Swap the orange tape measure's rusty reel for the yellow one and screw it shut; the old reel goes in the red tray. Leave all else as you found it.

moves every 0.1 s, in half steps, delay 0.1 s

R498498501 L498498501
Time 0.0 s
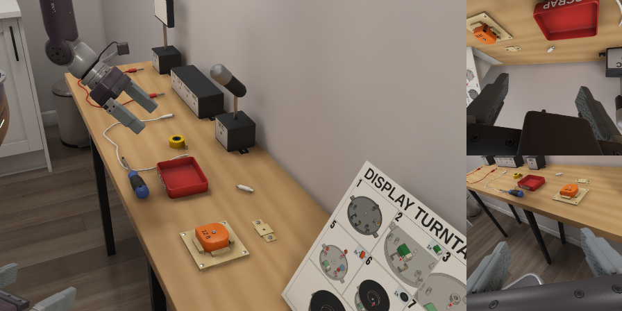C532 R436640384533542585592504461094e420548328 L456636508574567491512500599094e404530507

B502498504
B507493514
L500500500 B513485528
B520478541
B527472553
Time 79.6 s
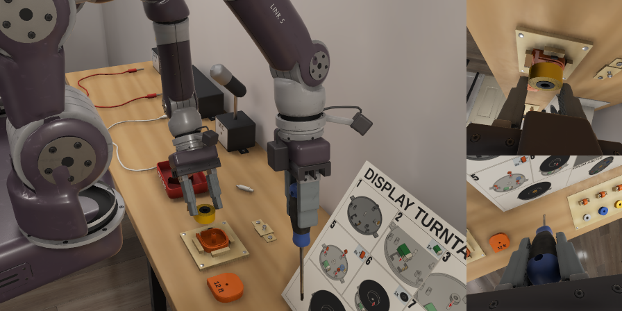C532 R529622402508598482529481406033e482516391 L491666462526581447590500544044e463552487

L513500477500490500500
L519502468500486500500
L522502464500484500500
L514508471502486499500
L507510486501488497500
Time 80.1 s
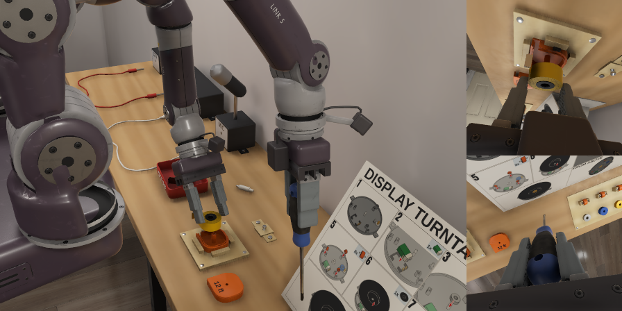C532 R529622402508598482529480406033e482516391 L495667456530581450585501552044e465552481

L502508496
L500500500500498500500
hold
hold
L496500498
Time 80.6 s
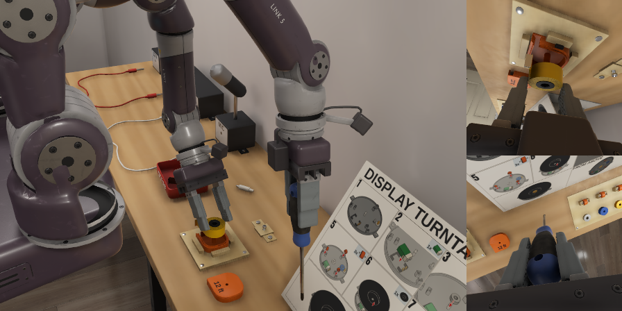C532 R529622402508598482529480406033e482516391 L497669454533581452582500557044e466554479

L494502499500504500500
L494506499500508500500
L496508501500510500500
L497510499499510498500
L498508501499508498500
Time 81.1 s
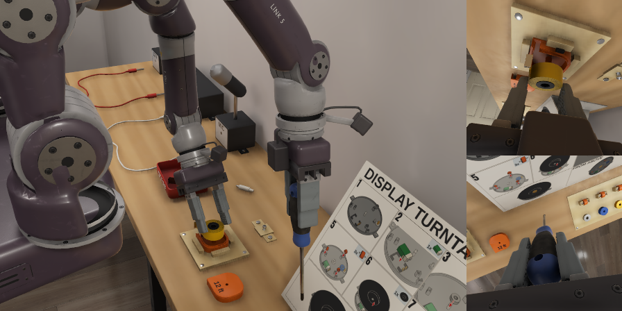C532 R529622402508598482529481406033e482516391 L496670454530581450586500552044e466555479

L497508499
L497508499500502500500
L497510499
L497510499
L497508499
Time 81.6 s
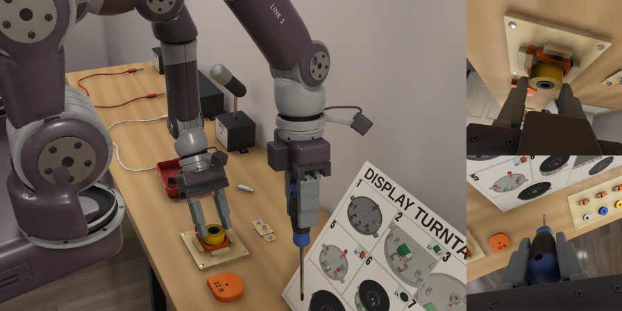C532 R529622402508598482529481406033e482516391 L496673454529581449587500549044e467559480

L497508499
L497508499
hold
hold
hold
L498500501500500500518
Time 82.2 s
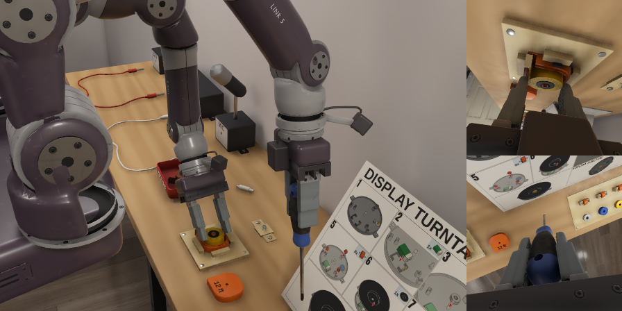C532 R529622402508598482529481406033e482516391 L496675454529581449587500549044e467561480

hold
hold
hold
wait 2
L497480502
L495460503500500500512
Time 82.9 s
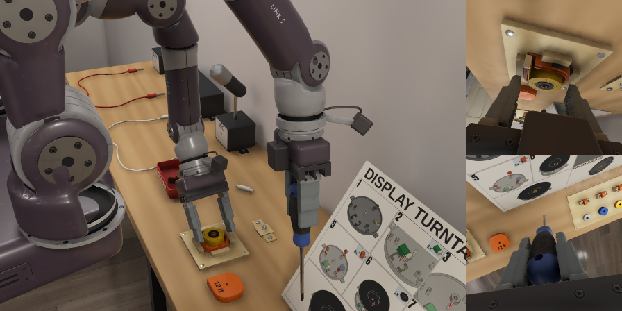C532 R529622402508598482529481406033e482516391 L496676454529581449587500549062e467561480

L492448496
L494450480500502500500
L503472447500504500500
L510498418500506500500
L512512410500506500500
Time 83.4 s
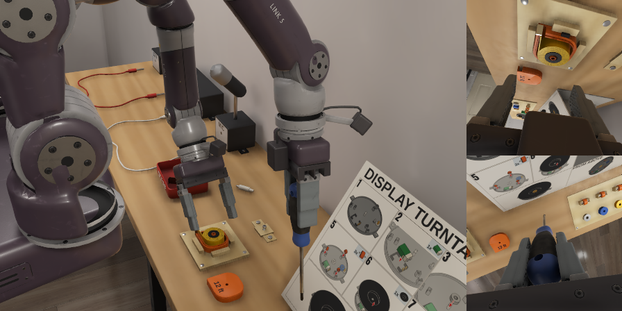C532 R529621402508598482529480406033e482516391 L496665449528581449588500548074e466551476

L512512415500506500500
L507510435500504500500
L504506456500504500500
L500502478
hold
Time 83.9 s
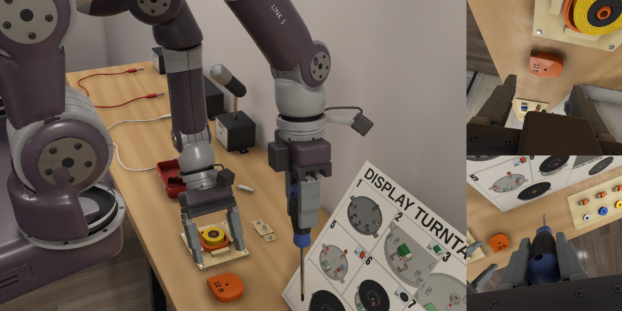C532 R529622402508598482529481406033e482516391 L499668430525581448590500544074e470554460

hold
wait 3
L498498501
L497498502
hold
hold
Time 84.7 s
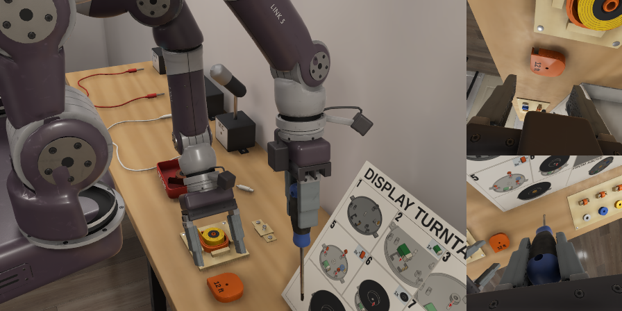C532 R529622402508598482529481406033e482516391 L500668429525581447590500543074e470554460

hold
L505516489
L511534481
L512542475500498500500
L513540477
L510534479
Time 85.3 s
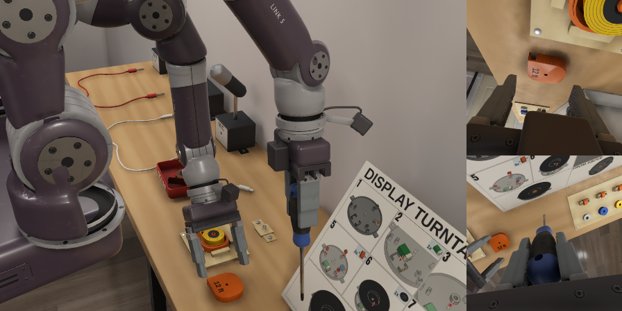C532 R529622402508598482529481406033e482516391 L502674426525581447590500544074e472560457

L505526482
L501514490
hold
hold
L498498501499500498480
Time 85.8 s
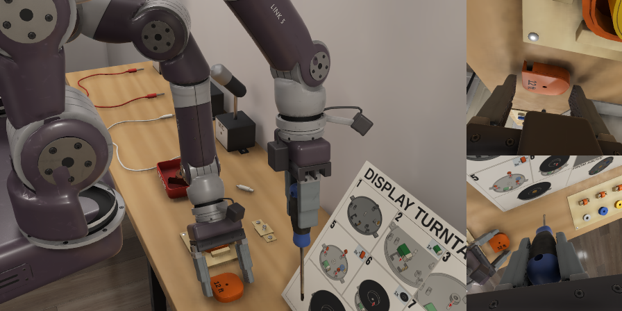C532 R529622402508598482529481406033e482516391 L504680422526581447590500544074e473566454

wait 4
L497500499500500500496
hold
hold
L496482501
L496466501
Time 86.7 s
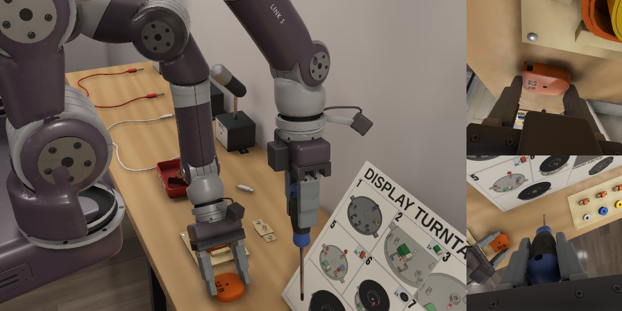C532 R529622402508598482529481406033e482516391 L504680422526581447590500544058e473566454

L497452502
L494448509
L486456541
L478470571
L473480588
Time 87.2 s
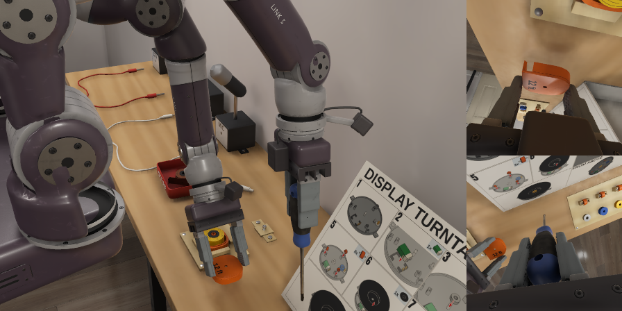C532 R529622402508598482529481406033e482516391 L503670426526581447590500544058e471556457

L470486595
L470492595
L469496593
L471500589500502500500
L474504583
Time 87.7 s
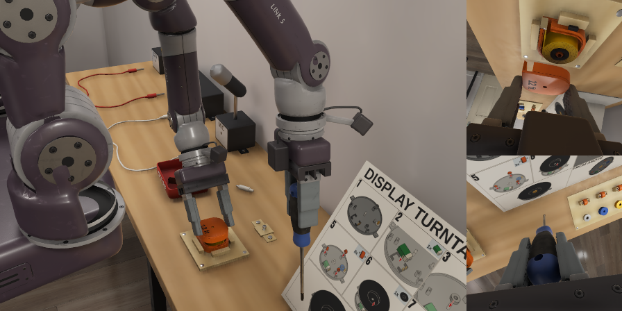C532 R529622402508598482529481406033e482516391 L495667450526581447590500544058e466552477

L479504565
L485504546
L491502523
hold
hold
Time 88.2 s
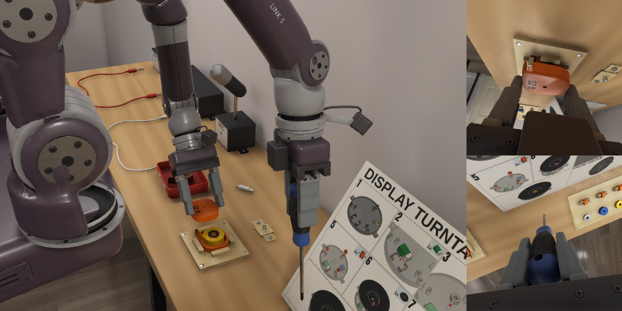C532 R529622402508598482529480406033e482516391 L490667465526581447590500543058e461554489

hold
hold
hold
L507500486
L515504468500498500500
L521506452500496500500
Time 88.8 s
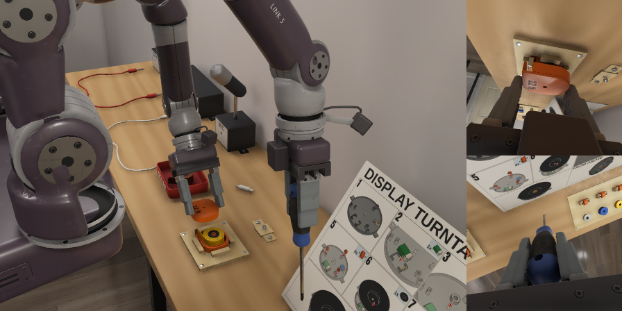C532 R529622402508598482529480406033e482516391 L491668464526581447590500543058e462554488

L524510446
L518516459
L507520478
L503512493
hold
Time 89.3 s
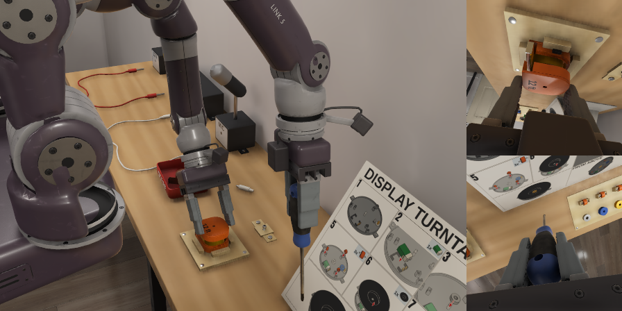C532 R529622402508598482529481406033e482516391 L496672454526581447589500545058e466558480

hold
L497498499
hold
hold
L497500499
L497504499
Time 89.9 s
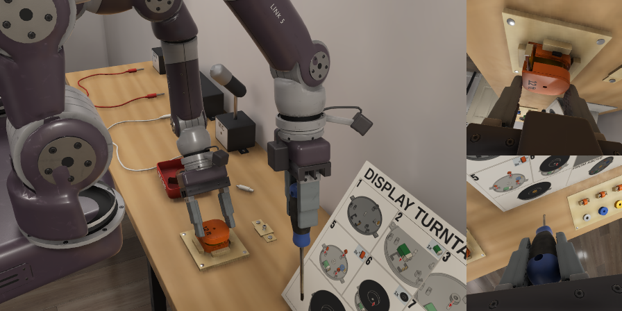C532 R529622402508598482529481406033e482516391 L497672454527581447589500545058e467558480

L496506501500498500500
L497506502
L497506502
L497506502
L497506502
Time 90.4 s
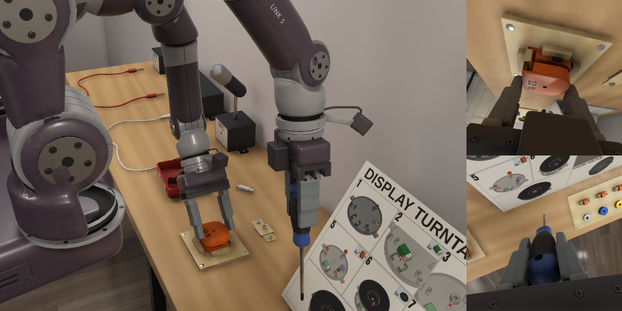C532 R529622402508598482529481406033e482516391 L496674454527581447589500546058e467560480

L497504499
L497504499
hold
hold
L497498499
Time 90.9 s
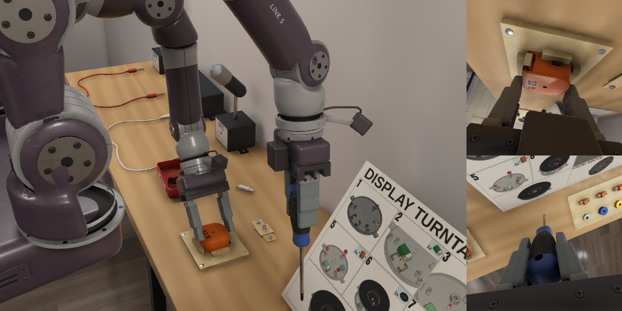C532 R529622402508598482529481406033e482516391 L496675454527581447589500546058e467561480

hold
hold
hold
L497498499500500500516
hold
hold
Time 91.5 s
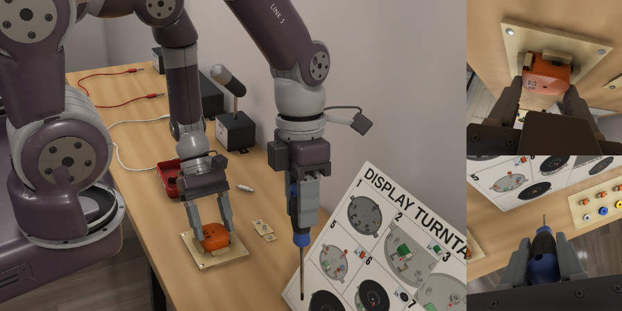C532 R529622402508598482529481406033e482516391 L496675454527581447589500546063e467561480

hold
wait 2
L496480505
L498458508500502500460
L519446514499504506460
L543448517498508516460
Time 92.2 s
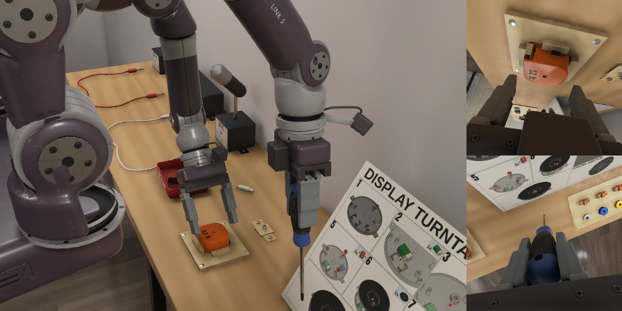C532 R529622402508598482529481406033e482516391 L496669455526581447589501545059e466557481

L576472519505512528478
L598502524517510537500
L586524534538500535500
L560532542557490527500
L536534543561484515500
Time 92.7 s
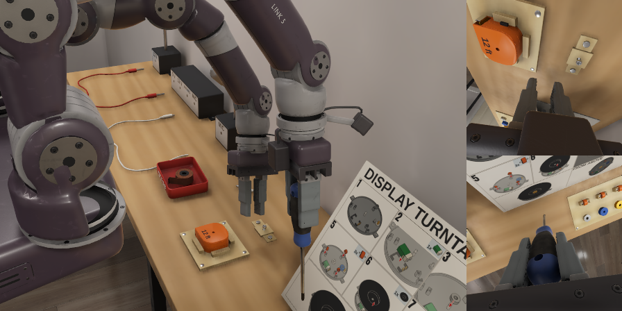C532 R530622402508598482529480406033e482516391 L517668462501592461589517543022e472560475

L520532540555482504500
L508524530544484497500
L505516521529488497500
L499508510515494497500
L498504504506498498500
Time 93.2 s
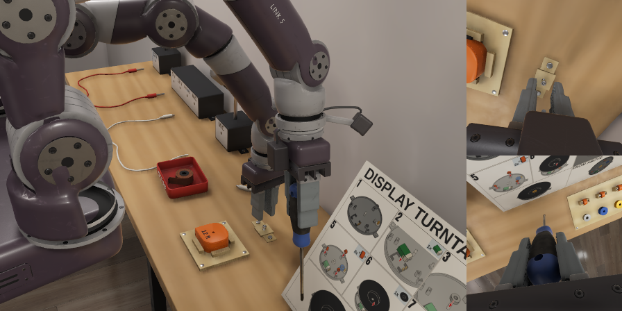C532 R529622402508598482529481406033e482516391 L522674470500600499581501559022e475565465

L496500501
hold
hold
hold
L498514497500500500495
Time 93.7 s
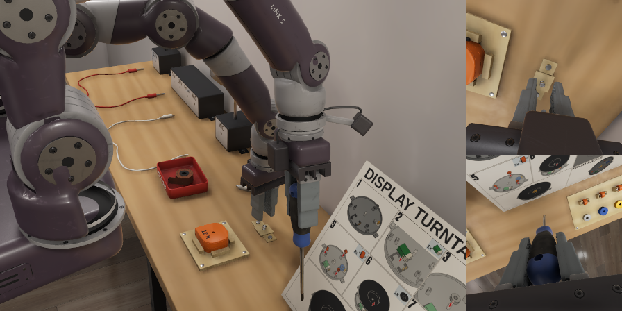C532 R529622402508598482529481406033e482516391 L522674470500600500581500559022e475565465

L498530494
L497532495
L498524497
L497514499
hold
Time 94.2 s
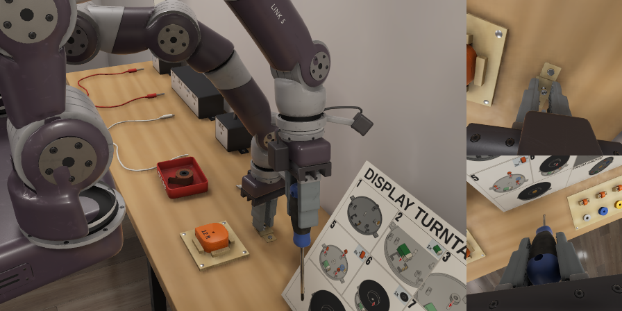C532 R529622402508598482529481406033e482516391 L522681469500600500581500559017e476571464

hold
hold
L497498499500500500490
hold
hold
hold
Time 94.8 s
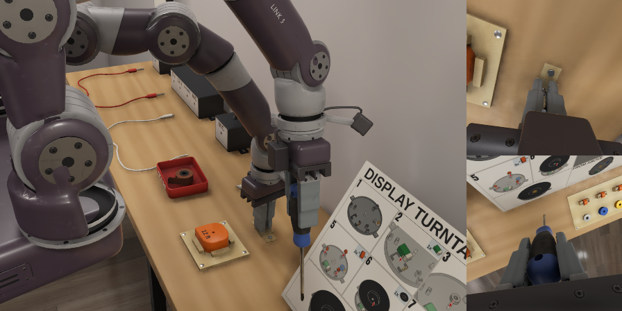C532 R529622402508598482529481406033e482516391 L522681469500600500581500559008e476572464

L498498501500500500497
L498498501500500500505
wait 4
L497482499
L494466499
L478454493
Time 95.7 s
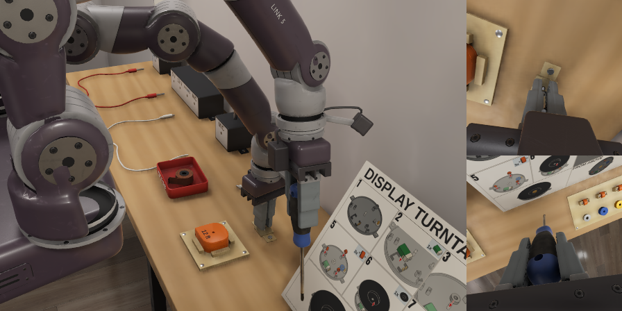C532 R529622402508598482529481406033e482516391 L522679469500600500581500559008e476571464

L458450485
L434448474
L416456465
L407472462
L409488465
